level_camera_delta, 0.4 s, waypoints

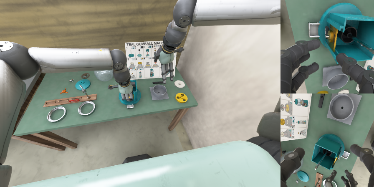R 112 391 491, -8 94 34, 40 34 -85, 78, tips 0 -49 145, 23 102 129, 0 47 147, -23 102 129. L -80 544 415, 2 96 27, -8 -27 96, 45, tips 0 25 145, 23 -21 146, 0 -38 147, -23 -21 146. Base. Camera 727, 0 80 60, 100 0 0

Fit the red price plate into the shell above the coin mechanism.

R500500500500500500501t500500500i500500500m500500500r500500500 L501497494500500500495t500500500i500498501m500505500r500499501 B500500500
